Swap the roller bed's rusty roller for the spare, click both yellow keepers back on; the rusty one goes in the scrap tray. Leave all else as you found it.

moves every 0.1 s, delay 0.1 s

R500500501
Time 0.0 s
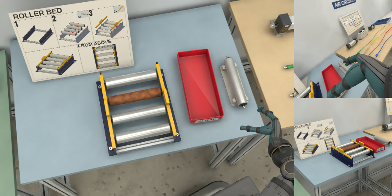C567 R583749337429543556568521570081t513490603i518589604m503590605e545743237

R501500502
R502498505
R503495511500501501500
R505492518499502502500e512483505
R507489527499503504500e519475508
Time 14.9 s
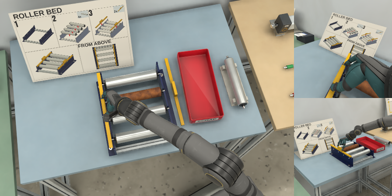C567 R461794363453588490479500598036t512505605i512571605m505537554e550734297

R451544492
R459542493
R472537495
R483529496
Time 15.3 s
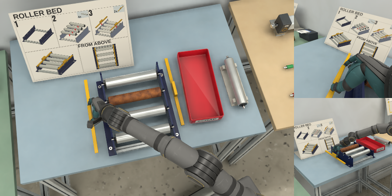C567 R446806361453588489479501598037t512505605i512571605m505538553e539748298

R492521498
R497513500
hold
hold
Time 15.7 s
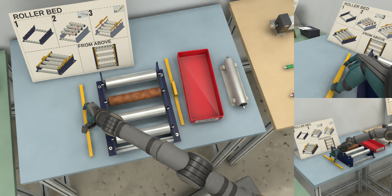C567 R443813360453588490479500598037t512505605i512571605m505538553e537752299

R501500500
hold
hold
hold
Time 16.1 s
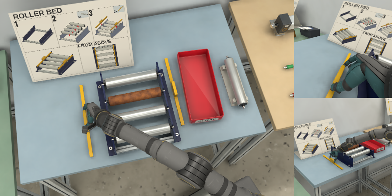C567 R443813360453588490479500598038t513504605i512571605m505538553e537752298

Rt501514499i502485499
R501499500t499500500i500499500
Rt500499500i500501500
Rt500499500i500502500
R501499501t500499500i500502500
Rt500498500i500502500
Rt500495500i500506500m500499503
R501498501m500500505
R503491501t500498500m500500505
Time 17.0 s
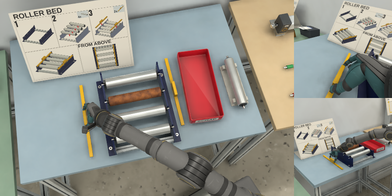C567 R443813360453588490479500598045t512499605i512577605m505537555e537752298

R505481501501500500500t500501500m500500505e507489502
R511466503504500497500m500500504
R518453505509501493500t500501500m500499504
R529447507513502489500m500500502
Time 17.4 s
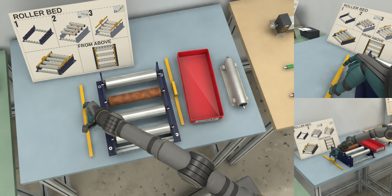C567 R446805361455589493479497598047t512499605i512580605m505537561e539747298

R539451509517504487500
R552462514518504485500
R562475517519505485500
R570485520520505484500
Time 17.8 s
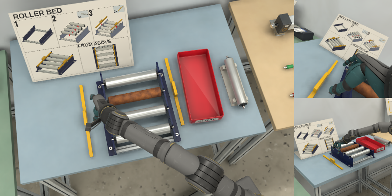C567 R459793365468594511481482597047t513499605i512580605m505537562e544736290

R574491522520505484500
R575495522519504484500
R571499521518504485500
R556511516514503488500
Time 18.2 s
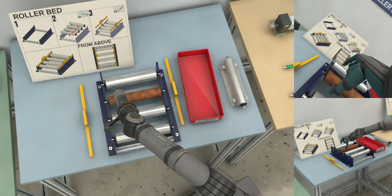C567 R479791371482594530482467593047t513499605i512580605m505537562e548729281

R537520510509502492500
R520520505
R509513503502501498500
hold
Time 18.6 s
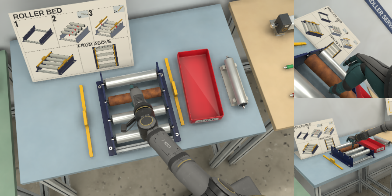C567 R491795374491592539480460589047t513499605i512580605m505537562e545731275

hold
hold
hold
R500502501t500502500i500497500
R500506503t500507500i500492500
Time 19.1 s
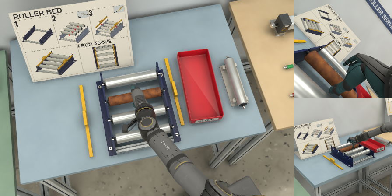C567 R492796375491591540481459589046t513499605i512579605m505537562e545731275

R500511505t500501500i500498500
R499515507t501511500i501489500m500500499
R499518509t500502500i500497500m500500501
R499520509t500503500i500496500
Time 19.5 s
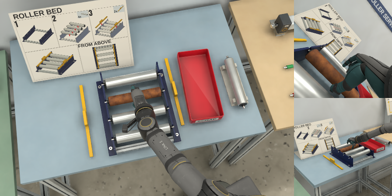C567 R491800376491591540481459589036t513506605i513572605m505537562e542734276

R499517508t500501500i500499500m500500501
R499513506
Rt500502500
R500504502t500503500i500495500
